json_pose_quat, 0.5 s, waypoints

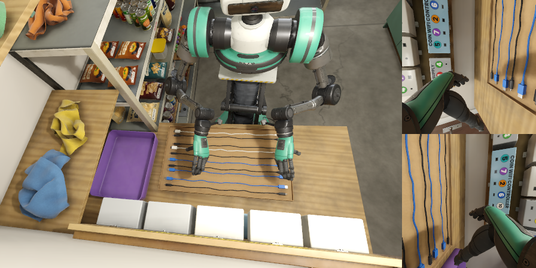R 518 -177 146, 42 -57 -71, 80 60 -1, 96, tips 15 -12 123, 21 106 124, 4 106 125, -13 107 122, -28 104 102. L 471 234 151, 28 65 -71, -92 39 -1, 96, tips 15 12 123, 21 -106 124, 4 -106 125, -13 -107 122, -28 -104 102. Base. Camera 760 37 1034, -38 -21 -90, -20 97 -14
{"right": {"position": [0.518, -0.177, 0.146], "rotation": [0.341, 0.411, 0.827, -0.175], "gripper": 0.096, "thumb": [0.015, -0.012, 0.123], "index": [0.021, 0.106, 0.124], "middle": [0.004, 0.106, 0.125], "ring": [-0.013, 0.107, 0.122], "little": [-0.028, 0.104, 0.102]}, "left": {"position": [0.471, 0.234, 0.151], "rotation": [0.321, -0.512, 0.769, 0.209], "gripper": 0.096, "thumb": [0.015, 0.012, 0.123], "index": [0.021, -0.106, 0.124], "middle": [0.004, -0.106, 0.125], "ring": [-0.013, -0.107, 0.122], "little": [-0.028, -0.104, 0.102]}, "base": [0.000, 0.000, 0.000]}

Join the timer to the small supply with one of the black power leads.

{"right": {"position": [0.518, -0.176, 0.146], "rotation": [0.343, 0.411, 0.827, -0.174]}, "left": {"rotation": [0.319, -0.512, 0.769, 0.210]}, "base": [0.059, -0.013, 0.001]}
